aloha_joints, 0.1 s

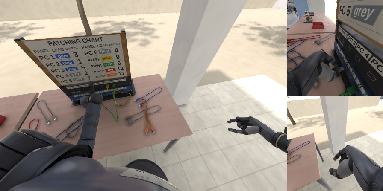R joints -12 41 25 118 73 -69 25, 449 -335 992, 9 64 -77, 99 -14 0, 17, tips 15 25 124, 15 69 126, 6 43 74, -10 40 66, -22 39 60. L joints -2 13 21 108 -32 -84 113, 425 553 882, 55 34 -76, 52 -85 0, 4, tips 12 -32 124, 17 -57 126, 7 -45 63, -11 -43 56, -22 -42 51. Torso joints 754. Base. Head 18 50. Camera 123 24 1461, 61 20 -76, 31 -95 0
[-0.038, 0.230, 0.358, 1.883, -0.564, -1.465, 1.981, 0.04, 0.012, -0.032, 0.124, 0.017, -0.057, 0.126, 0.007, -0.045, 0.063, -0.011, -0.043, 0.056, -0.022, -0.042, 0.051, -0.203, 0.721, 0.436, 2.055, 1.280, -1.205, 0.432, 0.17, 0.015, 0.025, 0.124, 0.015, 0.069, 0.126, 0.006, 0.043, 0.074, -0.010, 0.040, 0.066, -0.022, 0.039, 0.060, 0.754, 0.000, 0.000, 0.000, 0.318, 0.869]

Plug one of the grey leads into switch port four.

[-0.038, 0.230, 0.358, 1.883, -0.564, -1.466, 1.981, 0.00, 0.015, -0.046, 0.120, 0.018, -0.043, 0.121, 0.007, -0.044, 0.064, -0.011, -0.043, 0.056, -0.021, -0.041, 0.051, -0.203, 0.721, 0.436, 2.055, 1.280, -1.205, 0.432, 0.17, 0.015, 0.024, 0.124, 0.015, 0.069, 0.126, 0.006, 0.043, 0.074, -0.010, 0.040, 0.066, -0.021, 0.039, 0.060, 0.754, 0.000, 0.000, 0.000, 0.318, 0.869]
